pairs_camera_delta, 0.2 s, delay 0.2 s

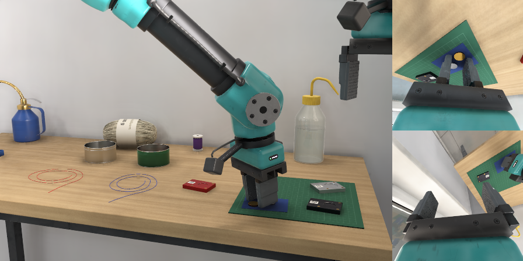R 253 -49 527, 1 98 21, -76 -13 64, 94. L 119 117 735, 15 95 29, -47 -19 86, 27. Camera 289, -1 -98 -21

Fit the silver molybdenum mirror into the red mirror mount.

L: position x=+3 y=-11 z=-2
